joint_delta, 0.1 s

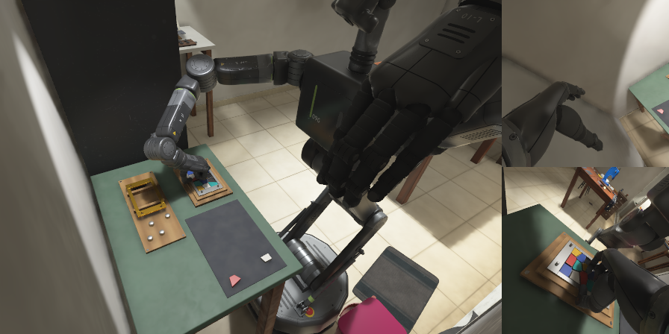R joints 87 30 -113 73 -62 97 36, 412 -216 15, -4 0 -100, -100 -4 4, 15, tips 17 26 107, 17 67 108, 6 44 65, -10 42 58, -22 41 52. L joints -17 138 45 59 122 -87 6, 456 401 577, 0 0 -100, -100 0 0, 96, tips 15 12 123, 21 -106 124, 4 -106 125, -13 -107 122, -28 -104 102. Torso joints 339. Base. Camera 689 528 756, -43 -63 -65, -85 52 6

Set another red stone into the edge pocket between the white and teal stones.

R499499499499500500499500t500499500i500501500m500500500r500499500l500500500 B500500500
